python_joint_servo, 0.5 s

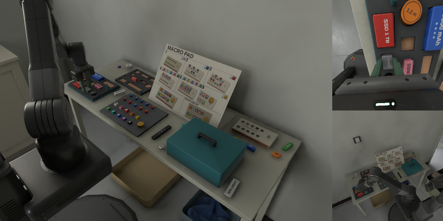R joints -57 55 82 0 43 -34, 403 416 32, 0 0 -100, 100 3 0, 29. Torso joints 450. Base. Camera -116 -669 759, 57 54 -62, 68 -73 -1
arm.servo_j([-1.002, 0.968, 1.425, 0.002, 0.748, -0.596])
arm.gripper.move(0.029)
torso.move(0.450)
base.move(0.000, 0.000, 0.000)

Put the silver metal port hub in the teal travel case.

arm.servo_j([-0.998, 0.946, 1.437, 0.003, 0.758, -0.600])
arm.gripper.move(0.044)
